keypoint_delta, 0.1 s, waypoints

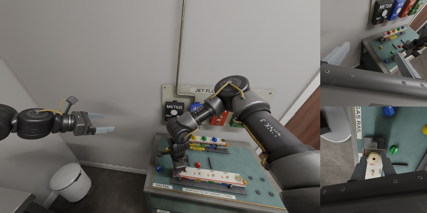R 87 592 295, 5 100 1, -16 0 99, 35. L -245 325 367, 65 49 58, 67 -1 -74, 110. Base. Camera 712, 0 55 84, 100 0 0

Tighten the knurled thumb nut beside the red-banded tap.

R502499500518501513470501492 L500500500 B500500500
